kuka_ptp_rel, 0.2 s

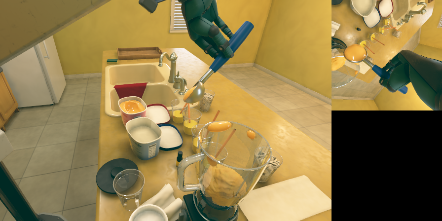R joints -34 117 301 10 -80 -108, 736 470 1375, 80 2 -60, -39 77 -50, 17, tips 15 28 123, 24 59 122, 5 60 122, -11 58 119, -26 57 107. Torso joints 701. Camera 818 61 1480, -40 74 -54, 87 49 3

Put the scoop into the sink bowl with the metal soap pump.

PTP_REL {A1 -3.54, A2 -0.26, A3 -10.5, A4 -2.97, A5 0.16, A6 9.35}
GRIP(1.6)
